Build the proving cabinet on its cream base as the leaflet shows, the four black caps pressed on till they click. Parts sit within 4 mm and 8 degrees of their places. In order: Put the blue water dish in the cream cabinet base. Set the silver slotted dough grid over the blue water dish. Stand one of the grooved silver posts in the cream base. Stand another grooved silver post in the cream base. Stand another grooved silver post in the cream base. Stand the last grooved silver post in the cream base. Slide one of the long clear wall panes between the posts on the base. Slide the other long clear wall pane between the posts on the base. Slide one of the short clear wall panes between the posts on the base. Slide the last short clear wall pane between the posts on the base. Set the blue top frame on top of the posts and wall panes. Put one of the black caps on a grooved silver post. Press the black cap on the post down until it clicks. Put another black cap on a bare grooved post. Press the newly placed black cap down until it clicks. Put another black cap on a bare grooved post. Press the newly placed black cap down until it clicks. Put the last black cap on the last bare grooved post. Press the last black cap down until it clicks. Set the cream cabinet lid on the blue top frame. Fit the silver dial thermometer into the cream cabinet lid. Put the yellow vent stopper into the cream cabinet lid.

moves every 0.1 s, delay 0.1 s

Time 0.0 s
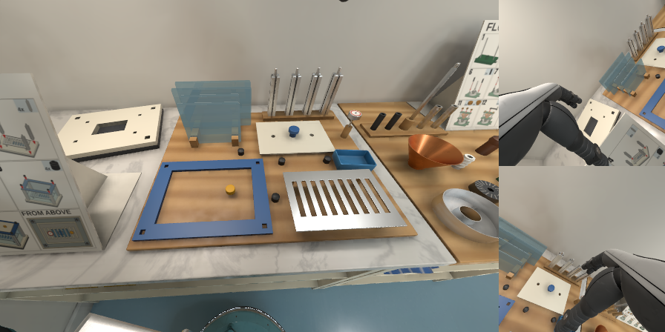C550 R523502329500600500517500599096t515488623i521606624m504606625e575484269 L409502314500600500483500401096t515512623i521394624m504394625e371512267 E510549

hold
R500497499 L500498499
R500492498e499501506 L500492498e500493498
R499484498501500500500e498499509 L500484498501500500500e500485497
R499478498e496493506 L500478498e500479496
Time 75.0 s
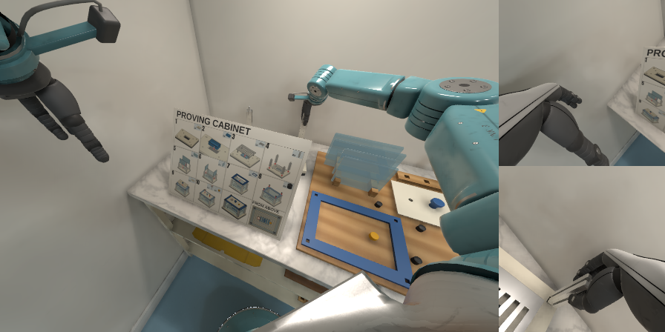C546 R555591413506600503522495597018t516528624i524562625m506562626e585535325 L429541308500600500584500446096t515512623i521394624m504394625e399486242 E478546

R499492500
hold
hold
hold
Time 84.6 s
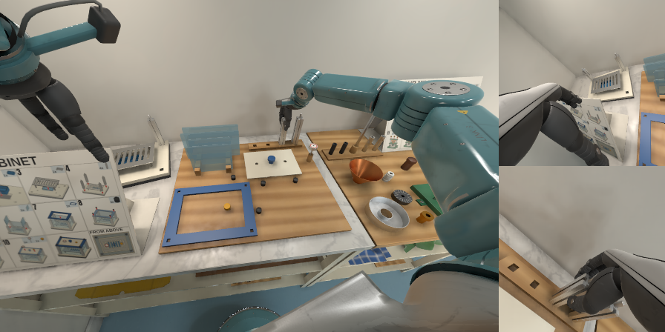C546 R533596409500600500488500599028t515525625i523568626m507569625e580537327 L429541308500600500584500446096t515512623i521394624m504394625e399486242 E478546

Rt500505500i500494500m500495500
Rt500500499i500499500m500495500
Rt500504499i500497499m500499500
Rt501510497i500494498m499497498
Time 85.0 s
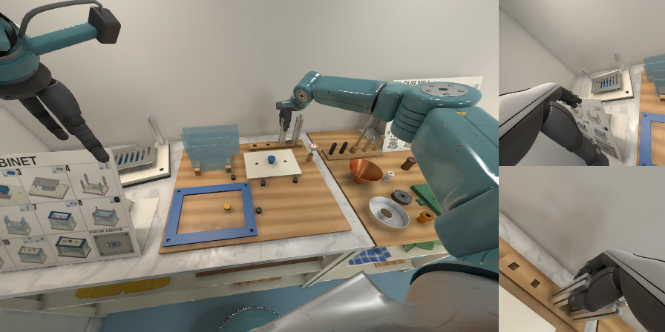C546 R534596409500600500488500599021t515528625i524563626m507564626e580538327 L429541308500600500584500446096t515512623i521394624m504394625e399486242 E478546

Rt501516496i499492498m499496498
Rt501517495i499492497m499494497
hold
hold
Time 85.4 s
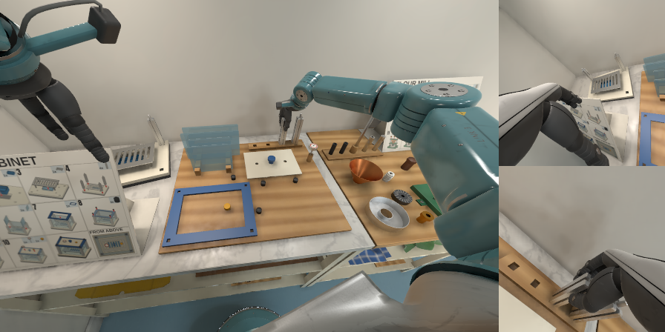C546 R533596409500600500488500599019t515529624i524563626m506564625e580538327 L429541308500600500584500446096t515512623i521394624m504394625e399486242 E478546

Rt502515496i498491498m500494498
R500499500
hold
hold
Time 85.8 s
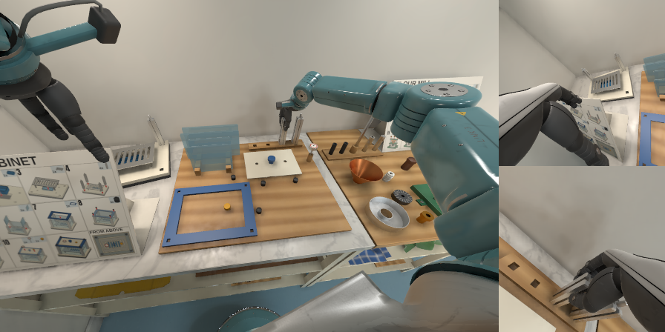C546 R534596409500600500488500599019t515530624i524563626m506564625e580538327 L429541308500600500584500446096t515512623i521394624m504394625e399486242 E478546

hold
R499488500
R499477499500499500500
R495466496500495500500
R491463493500490500500
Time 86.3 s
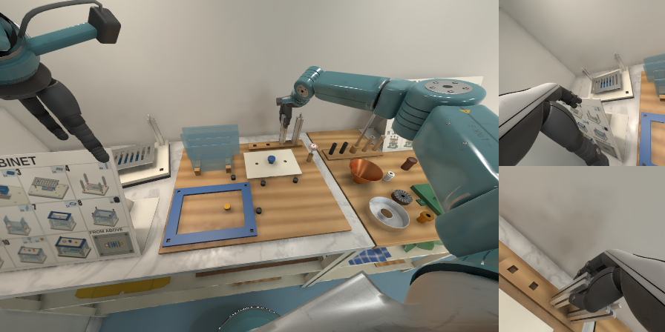C546 R533591409500600500488500599019t515530624i524563626m506564625e581536326 L429541308500600500584500446096t515512623i521394624m504394625e399486242 E478546

R487464490500486500500
R485470488500484500500
R484473488500483500500
R484474488500483500500e500490499
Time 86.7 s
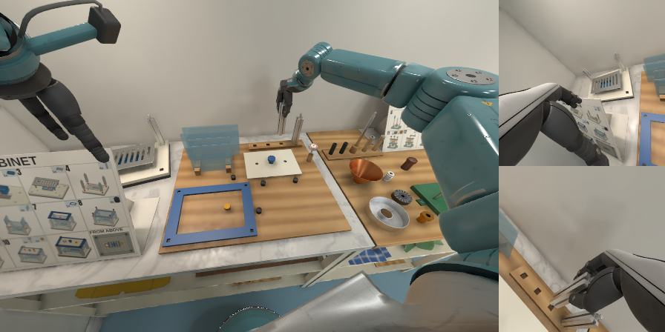C546 R528577405500600501470499595019t515530624i524563626m506564625e582532325 L429541308500600500584500446096t515512623i521394624m504394625e399486242 E478546

R484475488499484500500e497490500
R485476489499484500500e496492500
R487479490500486500500e496494501
R489482491500488500500e496495501
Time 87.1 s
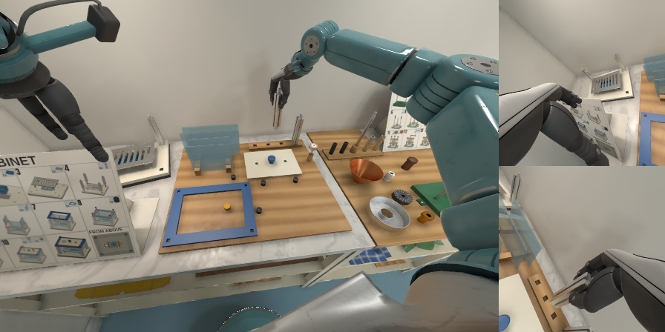C546 R522566400500600500447500585019t515530624i524563626m506564625e582527325 L429540308500600500584500446096t515512623i521394624m504394625e399485242 E478546

R490486493500490500500e496494500
R492489496500493500500e496495500
R496494497
R500499499499499500500
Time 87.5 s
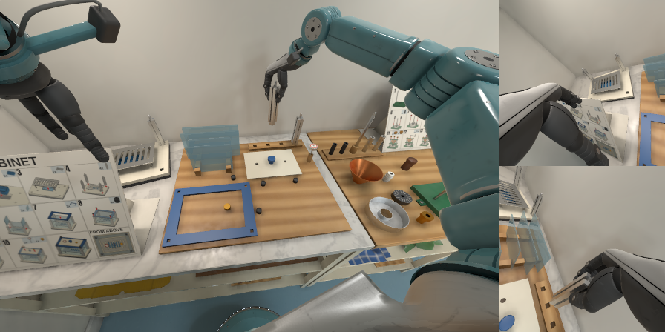C546 R517560397500600501435499576019t515530624i524563626m506564625e580526325 L429541308500600500584500446096t515512623i521394624m504394625e399486242 E478546

hold
hold
hold
hold
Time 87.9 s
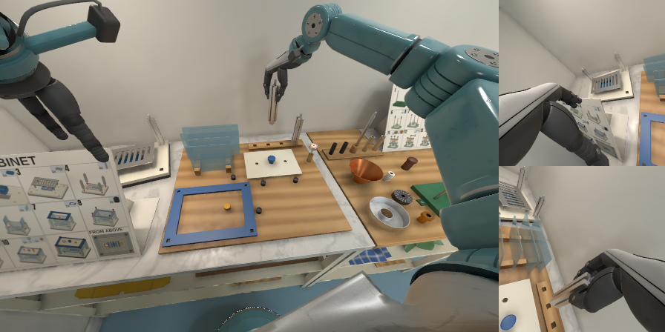C546 R517559397500600500434500575019t515530624i524563626m506564625e580525325 L429540308500600500584500446096t515512623i521394624m504394625e399486242 E478546

R500501501
hold
hold
hold
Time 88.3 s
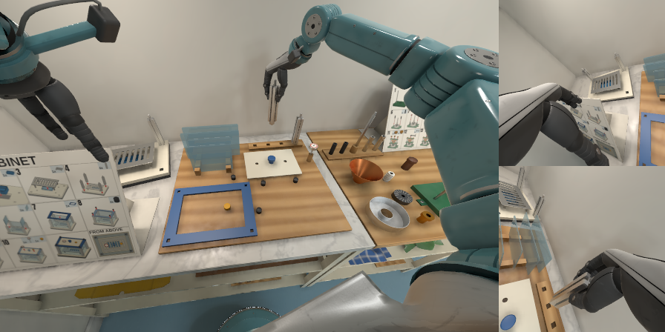C546 R517560397500600500434500576019t515530624i524563626m506564625e580525326 L429540308500600500584500446096t515512623i521394624m504394625e399486242 E478546

B501502503
B504507512
B508513525
B512520539
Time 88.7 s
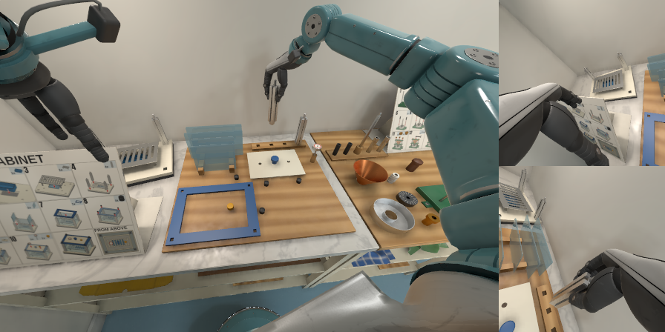C546 R517560397500600500435500576019t515530624i524563626m506564625e581525325 L429540308499600500584501446096t515512623i521394624m504394625e400486243 E478546

R497500500 B516527550
B519532559
B520536566
B521538571
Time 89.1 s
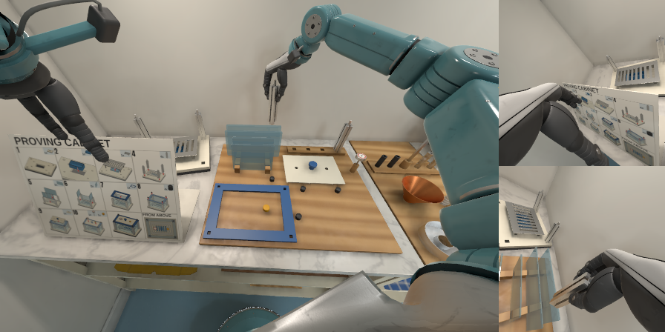C546 R517560397500600500434500576019t515530624i524563626m506564625e584525323 L429540308500600500584500446096t515512623i521394624m504394625e402486244 E478546

B521539573
B521539572
B521538570
B520535565
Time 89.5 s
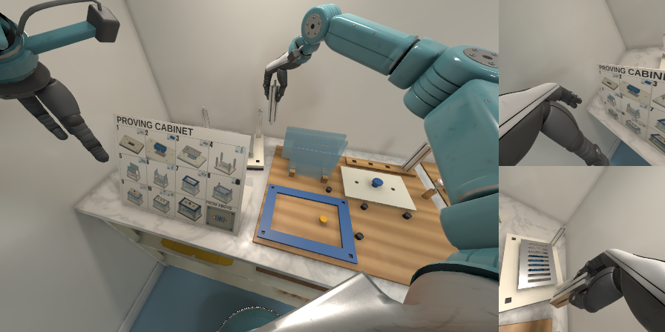C546 R517560397500600500434500576019t515530624i524563626m506564625e585525323 L429541308500600500584500446096t515512623i521394624m504394625e402486244 E478546

B517531557
B514525547
B511519536
B508512524
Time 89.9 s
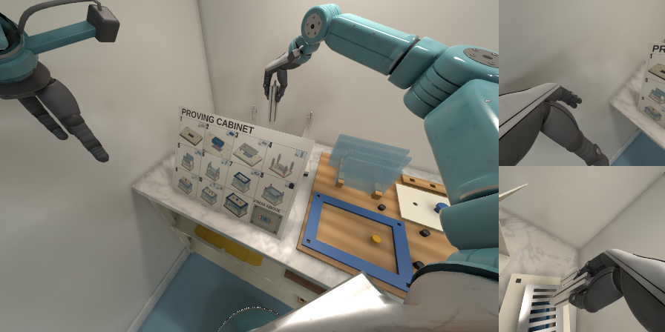C546 R517560397500600500435500576019t515530624i524563626m506564625e583525324 L430541308500600500584500446096t515512623i521394624m504394625e401486243 E478546

B503505511
hold
R502500499501500501500
hold
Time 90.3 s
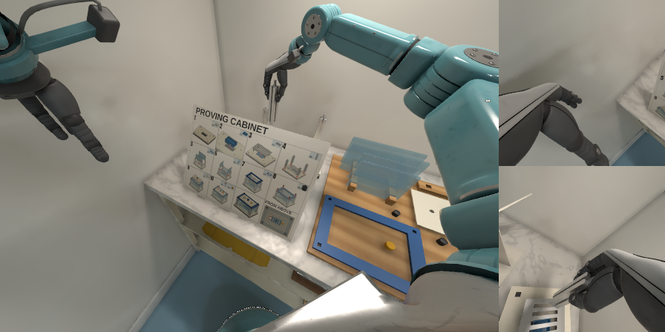C546 R517560397500600500435500576019t515530624i524563626m506564625e579525326 L429540308500600500584500446096t515512623i521394624m504394625e399486242 E478546

R499500500500500500500
hold
Rt502514496i499490497
hold
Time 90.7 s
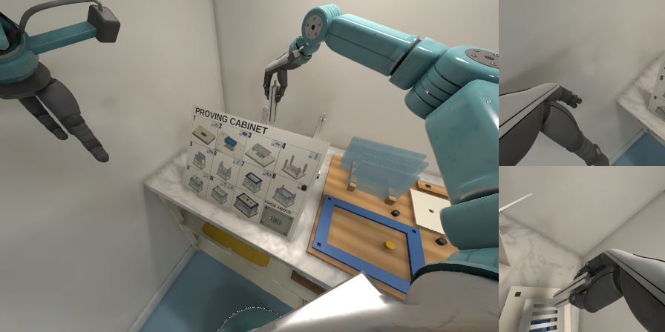C546 R517560397500600500435499576019t515530624i524563626m506564625e580525325 L429540308500600500584500446096t515512623i521394624m504394625e399486242 E478546

hold
R497503497500497500500
R493507494500493500500
R490511492500488500500
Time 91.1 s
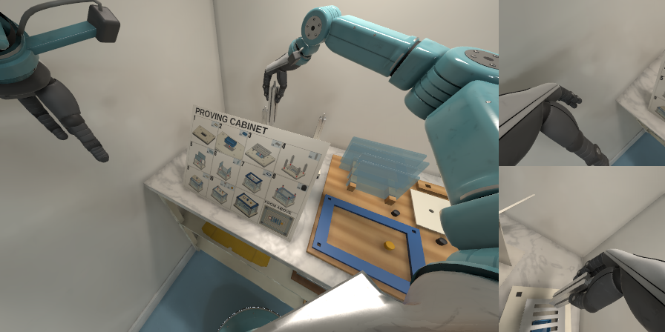C546 R516561396500600500432499574018t515530624i524562626m506564625e580526325 L429540308500600500584500446096t515512623i521394624m504394625e399486242 E478546

R487514490500485500500
R484517488500484500500
R483518487500483500500
R484517487500482500500
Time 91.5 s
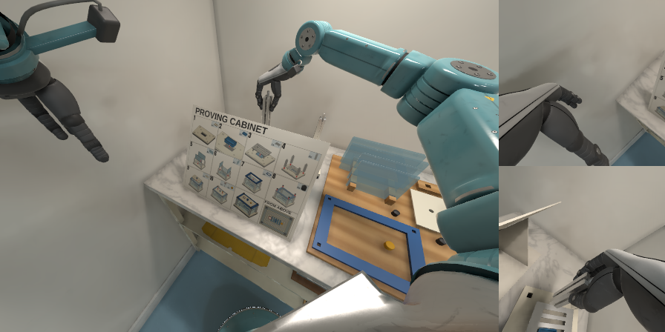C546 R511567391500600501418499557018t515530624i524562626m506564625e579529326 L429540308500600500584500446096t515512623i521394624m504394625e399486242 E478546

R484518487499482500500
R484520488499483500500
R486522489500485500500
R490525492500489500500
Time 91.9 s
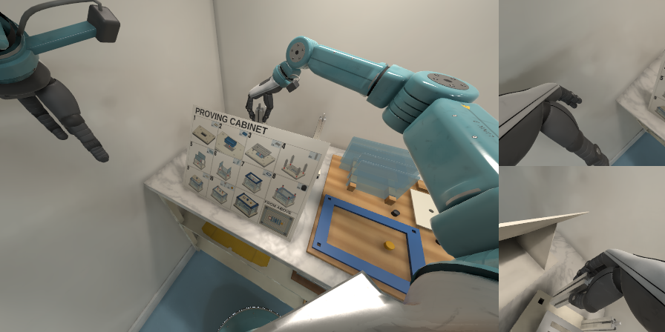C546 R504575386500600500406500534018t515530624i524562626m506564625e576534328 L429540308500600500584500446096t515512623i521394624m504394625e399486242 E478546

R494527495500494500500e497510501
R498524498e500507500
R499518499500499500500
R500510500
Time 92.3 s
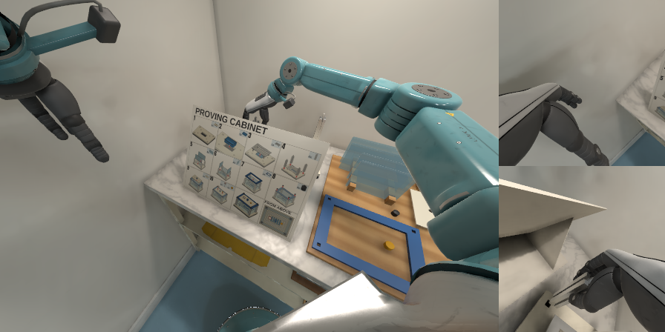C546 R502586384500600500404500527018t515530624i524562626m506564625e574539329 L429541308500600500584500446096t515512623i521394624m504394625e399485242 E478546

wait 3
R500500500
hold
R501500500
Ri498489496m500494498
hold
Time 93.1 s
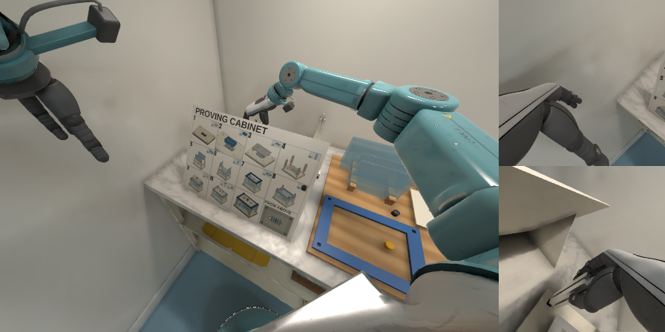C546 R502588384500600500404500526018t515530624i524562626m506564625e574540329 L429541308500600500584500446096t515512623i521394624m504394625e399486242 E478546

hold
R500500499500501500500
R499502499500504500500
R498504499500505500500
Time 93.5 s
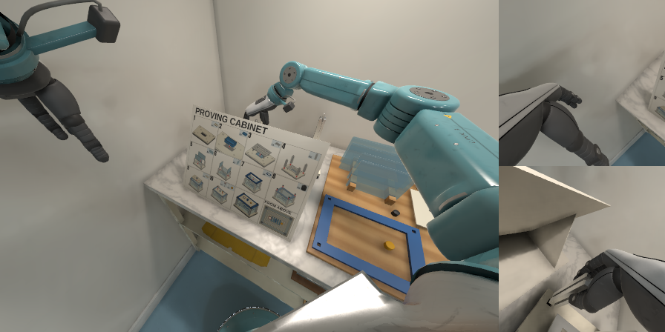C546 R502588384500600500404500527018t515529624i524562626m507564625e575540328 L429541308500600500584500446096t515512623i521394624m504394625e399486242 E478546

R499505499
R500506500
R500506500
R500505500
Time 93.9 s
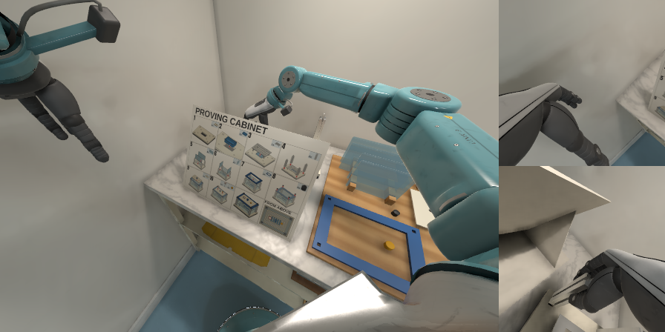C546 R502590384500600500405500531018t515529624i524562626m507564625e575541328 L429541308500600500584500446096t515512623i521394624m504394625e399486242 E478546

R500505500
R500505500
R500506500
R501508500
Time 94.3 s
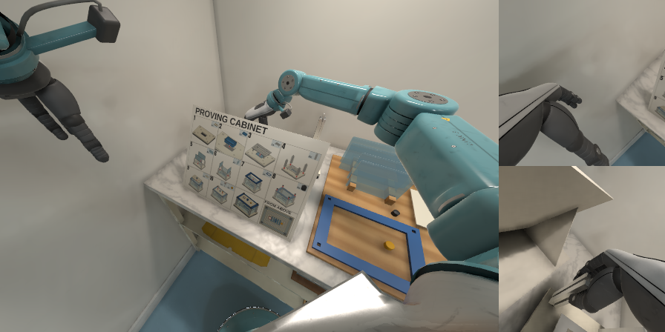C546 R501592384500600500405500531018t515529624i524562626m507564625e575542328 L429540308500600500584500446096t515512623i521394624m504394625e399486242 E478546

R500500500
hold
hold
hold
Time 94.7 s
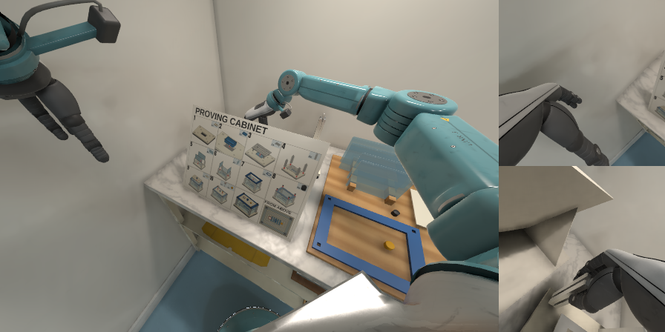C546 R501592384500600500405500531018t515529624i524561625m507563625e575542328 L429541308500600500584500446096t515512623i521394624m504394625e399486242 E478546

hold
R500500500t504515496i498491497m500495498
R500498500
R500494500
R500491500
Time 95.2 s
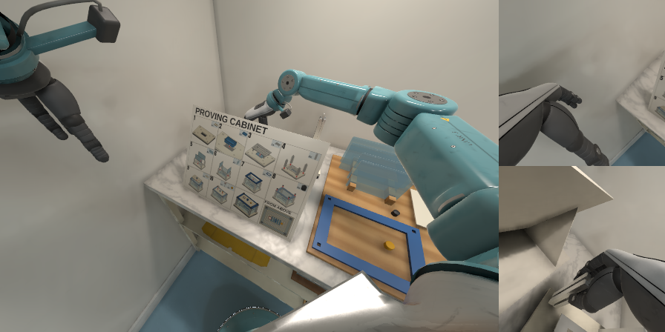C546 R501592384500600500405500531019t516529624i523562625m507563625e575542328 L429540308500600500584500446096t515512623i521394624m504394625e399486242 E478546

R500491500
R500493500
hold
hold
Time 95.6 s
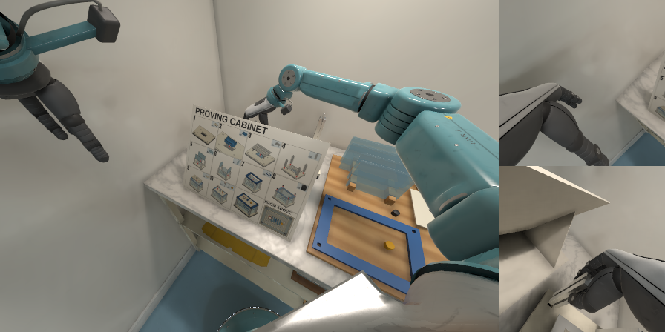C546 R501588384500600500405500531019t516529625i523562625m507563625e575541328 L429540308500600500584500446096t515512623i521394624m504394625e399486242 E478546

Rt501515496
hold
hold
R500502501500498500500
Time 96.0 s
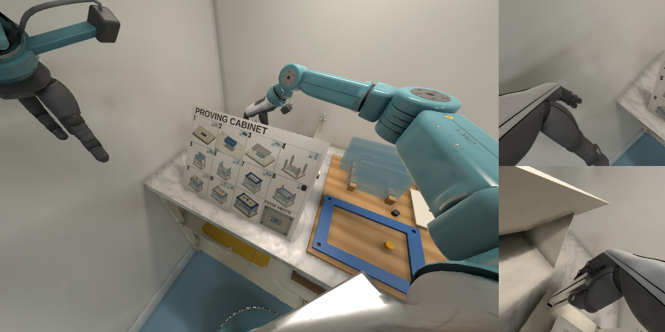C546 R501588384500600500405500531018t516529624i523562625m507563625e575541328 L429540308500600500584500446096t515512623i521394624m504394625e399486242 E478546

R500503501
R500505501
R500505501
R500505500
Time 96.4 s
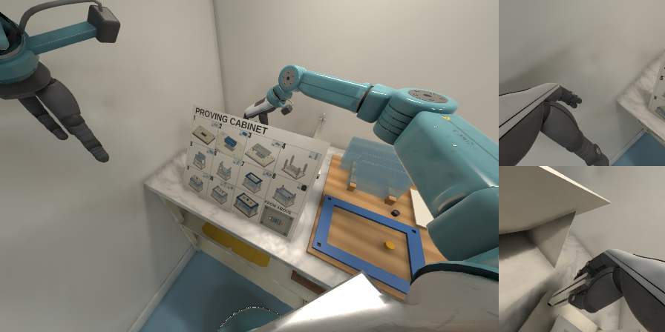C546 R501590384500600500404500529018t516529624i523562625m507563625e575541328 L429541308500600500584500446096t515512623i521394624m504394625e399486242 E478546

R500505500
R501506500
R501506500500499500500
R501506500
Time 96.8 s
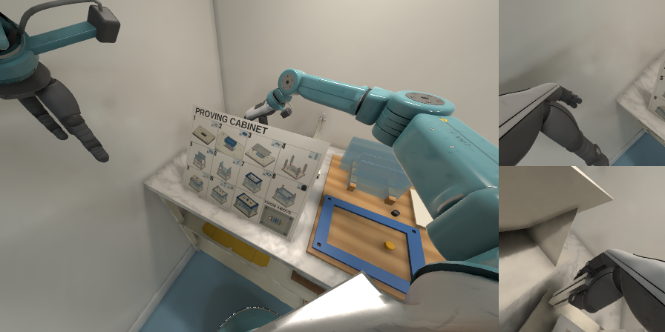C546 R501592384500600500404500529018t516529624i523562625m507563625e575543328 L429541308500600500584500446096t515512623i521394624m504394625e399486242 E478546

R500505499
R501505499
R501505499
R501503500
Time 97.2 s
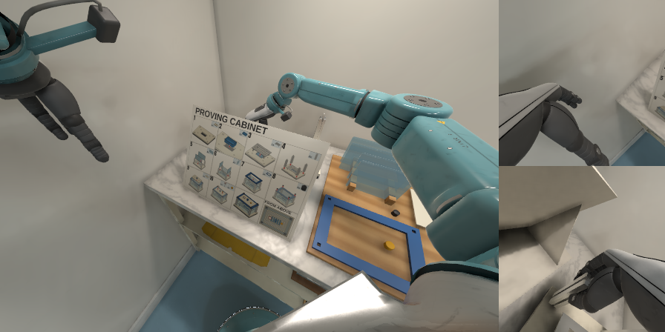C546 R502594384500600500404500528018t516529624i523562625m507563625e575544328 L429541308500600500584500446096t515512623i521394624m504394625e399486242 E478546

hold
hold
Rt501514497i499492498m500496499
Rt500506499i500496499m500498500
Rt500499500i500501500m500501500
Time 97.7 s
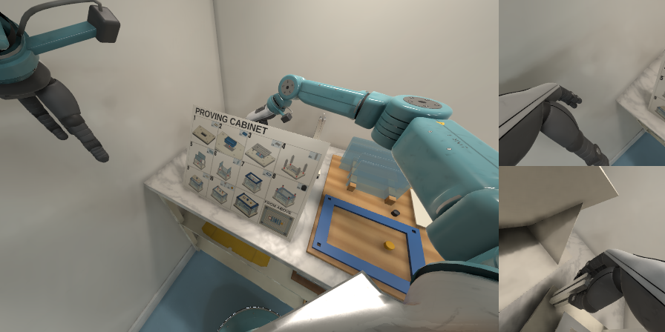C546 R502595384500600500404500528019t516529625i523562626m507563625e575544328 L429541308500600500584500446096t515512623i521394624m504394625e399486242 E478546

hold
Rt500498500i499502500m500502500
Rt500498500i500502500m500502500
Rt500496500i500504500m500504500
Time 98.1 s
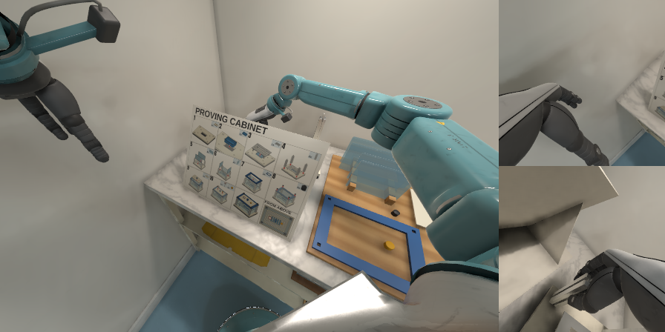C546 R502595384500600500404500528022t515527625i523564626m507565625e575544328 L429541308500600500584500446096t515512623i521394624m504394625e399486242 E478546

Rt500495500i500508500m500506500
Ri500507500
hold
Rm499502500
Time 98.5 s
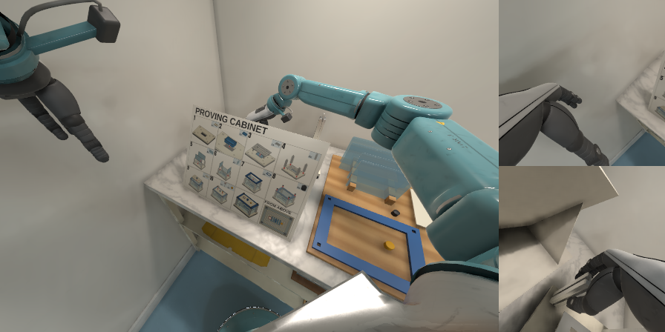C546 R502595384500600500404500528033t515522625i523571626m507571625e575544328 L429541308500600500584500446096t515512623i521394624m504394625e399486242 E478546

hold
hold
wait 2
R500492500
R500480500
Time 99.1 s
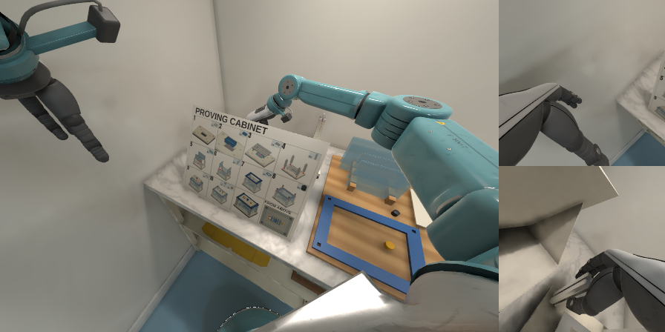C546 R502595384500600500404500528036t515521625i523572626m506573625e575544328 L429541308500600500584500446096t515512623i521394624m504394625e399486242 E478546

R500467500t500499499m500501500
R501458500500501500500e501478500
R505461504500505500500t500499500i501501500
R510471510500511500500
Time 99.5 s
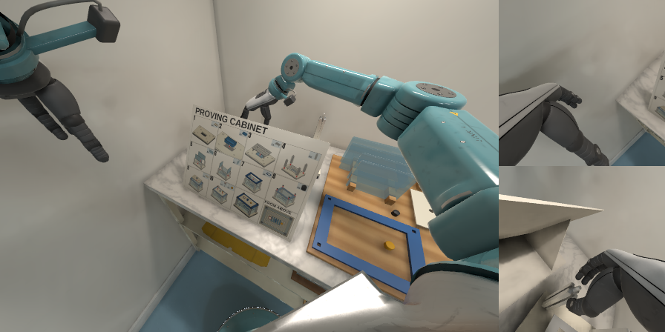C546 R502580384500600500405500530037t515521624i523572626m506573625e575538328 L429540308500600500584500446096t515512623i521394624m504394625e399485242 E478546

R514487515500515500500
R516500517500517500500
R517507518500518500500
R517508517500518500500
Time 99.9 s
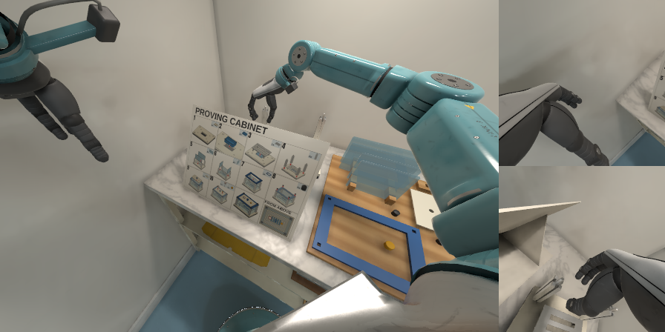C546 R508576390500600500414500550038t515520625i524573626m506573625e577534327 L429540308500600500584500446096t515512623i521394624m504394625e399485242 E478546

R516508516500516500500
R514507514500514500500
R511506512500512500500
R509505509501510500500
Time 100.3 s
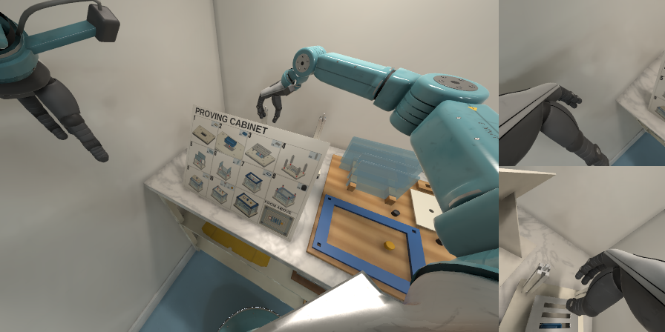C546 R515579397500600500427500569038t515520625i524573626m506573625e579535327 L429540308500600500584500446096t515512623i521394624m504394625e399485242 E478546

R505503505501506500500
R502501502
hold
hold
hold
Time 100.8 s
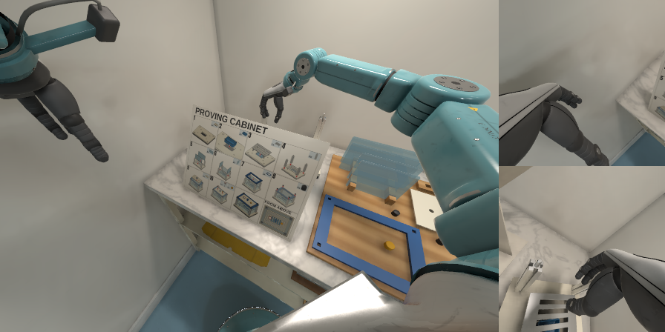C546 R517580399500600500433499574038t515520625i524573626m506573625e580535327 L429540308500600500584500446096t515512623i521394624m504394625e399485242 E478546

B499498496
B496493486
B492487474
B488482462
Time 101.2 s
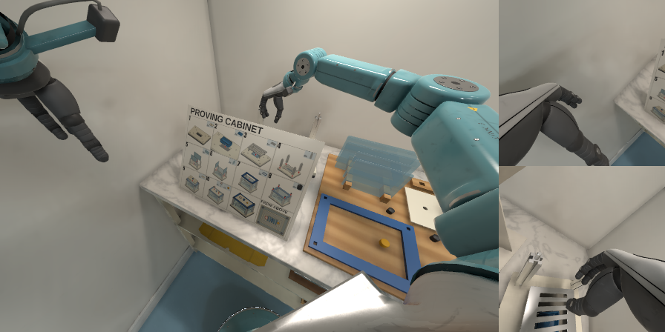C546 R517580399500600500432500574038t515520625i524573626m506573625e578535328 L430541308500600500584500446096t515512623i521394624m504394625e399485241 E478546

R502500500500500500500 B485477451
B482472442
B480469435
B478467429
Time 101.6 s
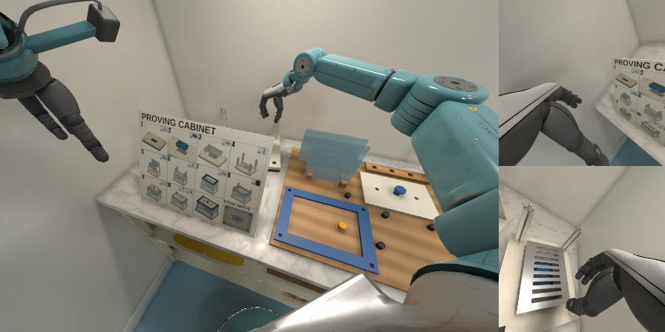C546 R517580399500600500432500574038t515520625i524573626m506573625e575535329 L430540308500600500584500446096t515512623i521394624m504394625e397485240 E478546

R501499499 B477466426
B476465426
B477466427
B478468430
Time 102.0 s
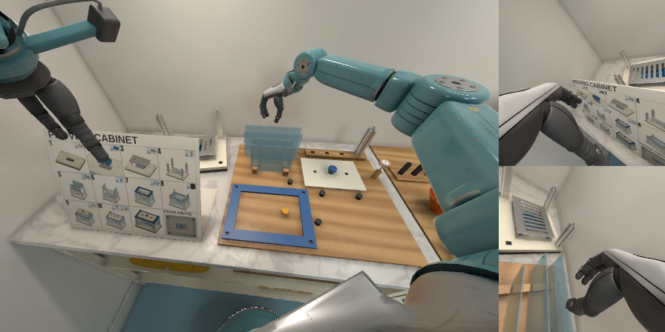C546 R517580399500600500432500574038t515520625i524573626m506573625e574535329 L429540308500600500584500446096t515512623i521394624m504394625e396485239 E478546

B480470435
B482473443
B485477452
B489482462
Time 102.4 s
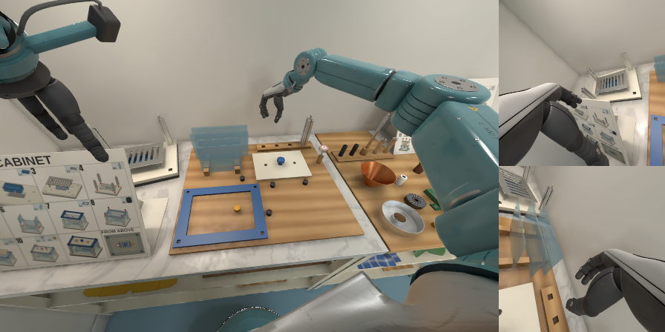C546 R516580399500600500432499574038t515520625i524573626m506573625e576535328 L429540308499600500584500446096t515512623i521394624m504394625e397485240 E478546

B493488474
B496494486
hold
hold
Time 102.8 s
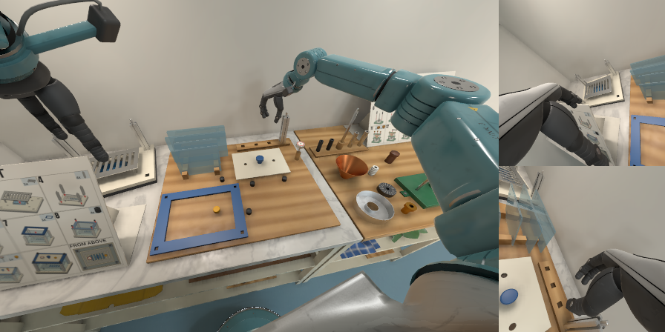C546 R516580399500600500432499574038t515520625i524573626m506573625e579535327 L429540308499600500584500446096t515512623i521394624m504394625e399485242 E478546

hold
hold
hold
hold
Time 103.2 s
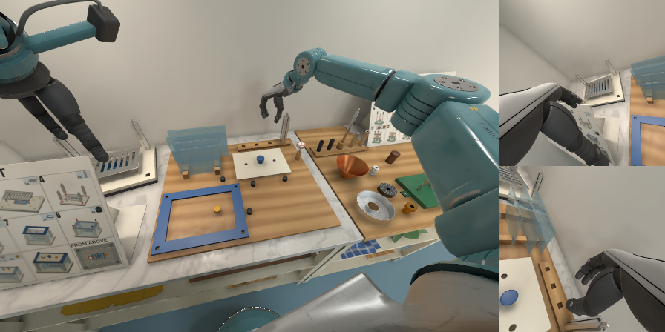C546 R517580399500600500432500574038t515520625i524573626m506573625e580535327 L429540308500600500584500446096t515512623i521394624m504394625e399485242 E478546

hold
R505498503500504500500
R510497507500509500500
R515495511500513500500
R518493514500515500500
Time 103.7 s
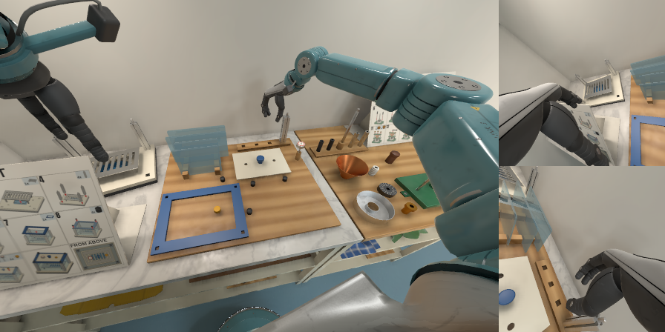C546 R519579400500600500437500578038t515520625i524573626m506573625e580535326 L429540308500600500584500446096t515512623i521394624m504394625e399485242 E478546

R520493515500517500500
R521494515500518500500
R520494515500518500500
R519495515500517500500
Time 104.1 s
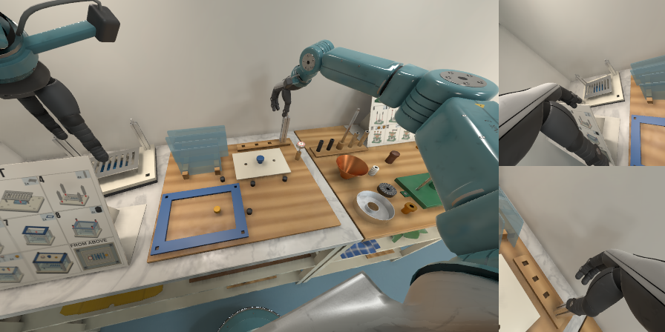C546 R527577406500600500458500591038t515520625i524573626m506573625e580533326 L429540308500600500584500446096t515512623i521394624m504394625e399485242 E478546

R517501513500515499500
R514508510500512499500
R508514506500507500500
R504516503501503500500
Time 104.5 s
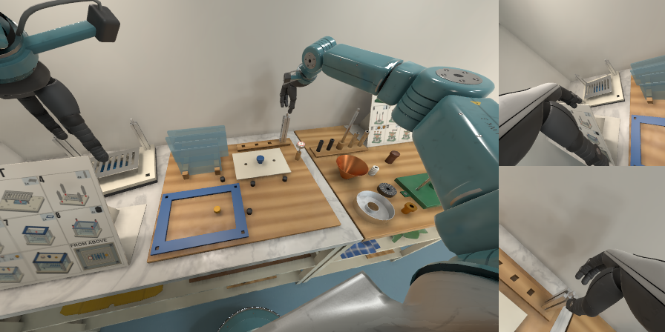C546 R534577412500600500479500598038t515520625i524573626m506573625e578532327 L429540308500600500584500446096t515512623i521394624m504394625e399486242 E478546

R501511501
hold
hold
hold
